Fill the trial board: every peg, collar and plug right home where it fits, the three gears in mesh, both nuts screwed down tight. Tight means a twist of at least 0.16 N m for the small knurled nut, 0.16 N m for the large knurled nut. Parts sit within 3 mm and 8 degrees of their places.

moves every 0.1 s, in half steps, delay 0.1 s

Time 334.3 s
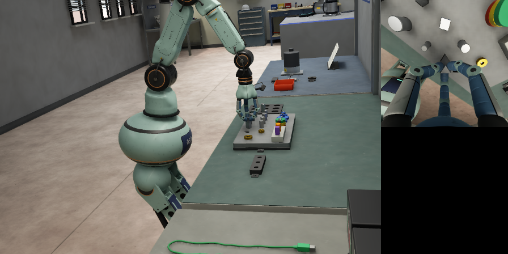C517 R551629688500600500498500400008t500490646i512507645m490506646e503495703

R500500500
hold
hold
hold
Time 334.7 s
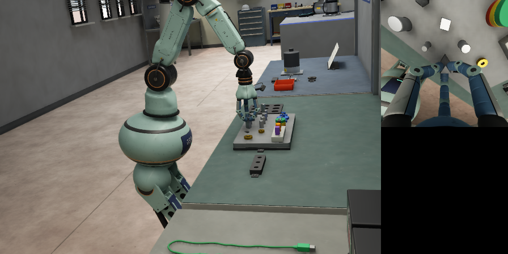C517 R551629688500600500498500400008t500490646i512507645m490506646e503495703

hold
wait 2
R500494500
R500488500
R500486500
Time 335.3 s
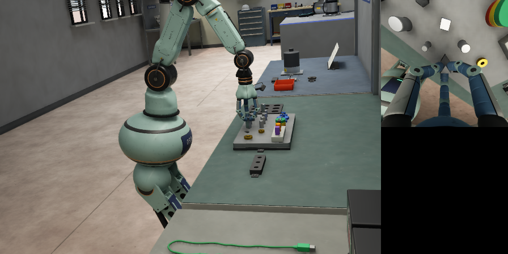C517 R551628688500600500498500400008t500490646i512507645m490506646e502495703

R500488500
R500494500503500500500
R500498500
R502500499500500500500
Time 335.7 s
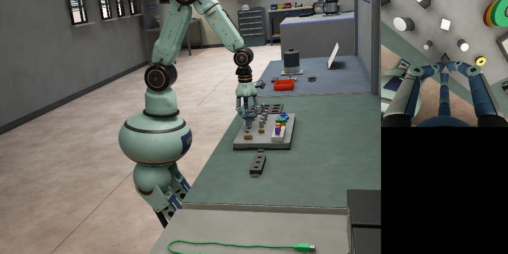C517 R551626688500600501498501400008t500490646i512507645m490506646e501494704

hold
hold
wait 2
R501504502
R501508502
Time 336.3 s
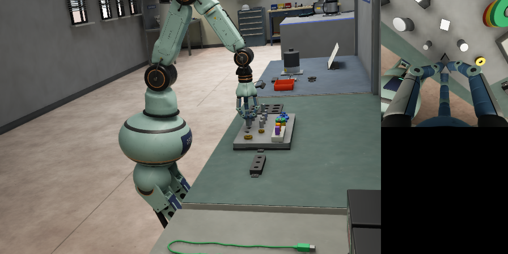C517 R551627688500600500498500400008t500490646i512507645m490506646e502494704

R501510502
R500512500
R500512500
R500510500
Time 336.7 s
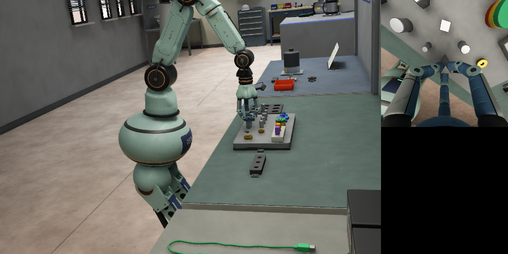C517 R552629688500600500498500400008t500490646i512507645m490506646e503495703

R503512500
R503516500
R500500500
hold
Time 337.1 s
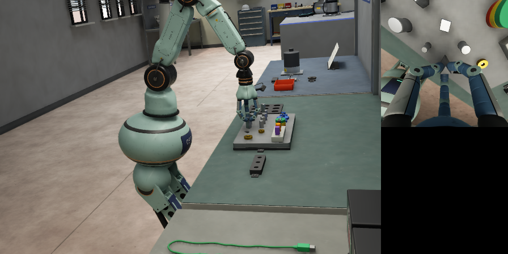C517 R551629688500600500498500400008t500490646i512508645m490506646e503495703

hold
hold
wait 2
R503496500
R503490500
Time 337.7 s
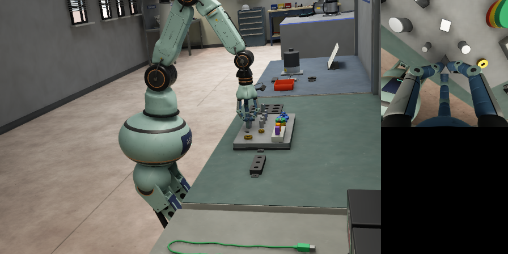C517 R552629688500600500498500400008t500490646i512508645m490506646e503495703

R500486500
R500486500
hold
R500498500
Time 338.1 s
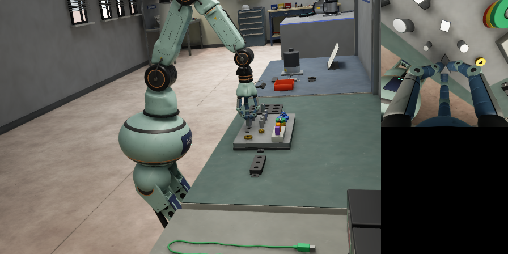C517 R552626688500600500498500400008t500490646i512508645m490506646e502494704

hold
hold
R500500500500498500500
R499502498
R498506497500498500500
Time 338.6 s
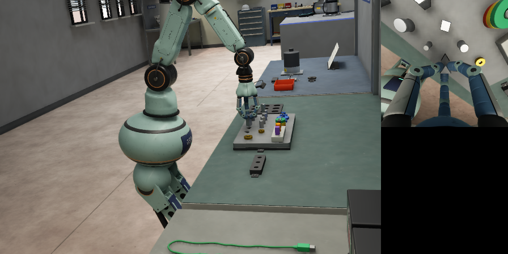C517 R551627688500600500499500400008t500490646i512508645m490506646e502494704

R496508495500496500500
R496508495
R498508497500498500500
R500510500
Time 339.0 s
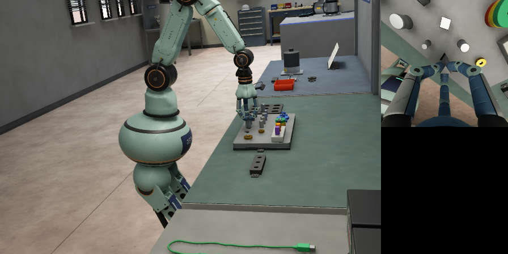C517 R551628687500600500501500400008t500490646i512508645m490506646e503495703

R501512502
R501514502
R499500498m520488486
hold
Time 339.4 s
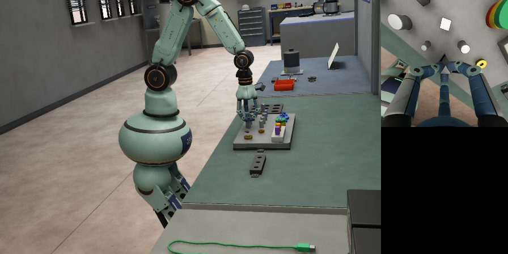C517 R551628687500600500501500400008t500490646i512507645m490506645e503495703

hold
hold
hold
hold
R499498498
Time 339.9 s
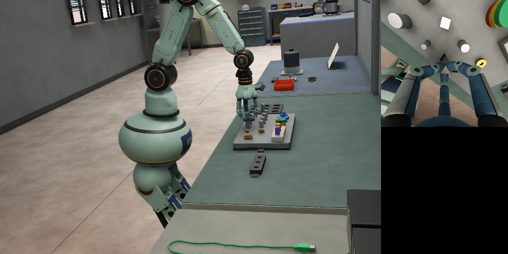C517 R551628687500600500501500400008t500490646i512507645m490506645e503495703

R499492498
R500490500
R500490500498500501500
R500494500
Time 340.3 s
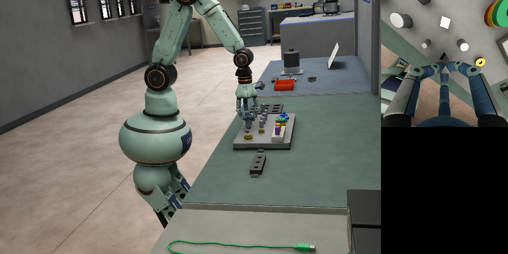C517 R551627687500600500501500400008t500490646i512507645m490506645e502494703

hold
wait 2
R501502504500502500500
R502506509500504500500
R500508507
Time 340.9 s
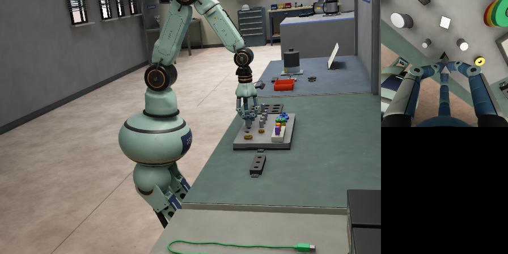C517 R551627688500600500500500400008t500490646i512507645m490506645e502495704

R500510503
R498510501
R500512500
R503512500
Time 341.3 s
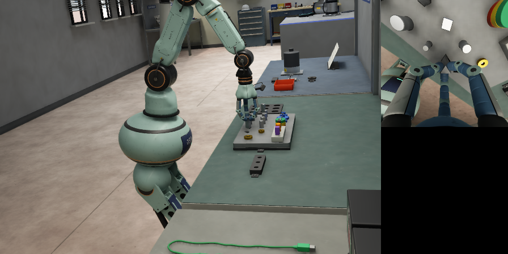C517 R551629688500600500500500400008t500490646i512507645m490506645e504495703

R502514499m521488485
R502512499
R500510500
R500510500
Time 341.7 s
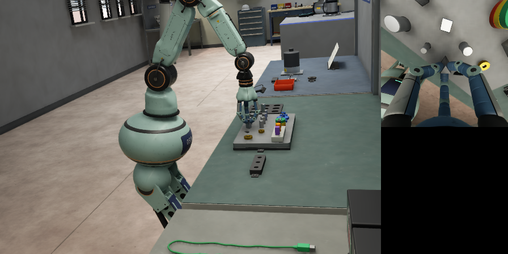C517 R551632688499600500499500400008t500490646i512507645m490506645e506497703

R500510500
R500508500
hold
hold
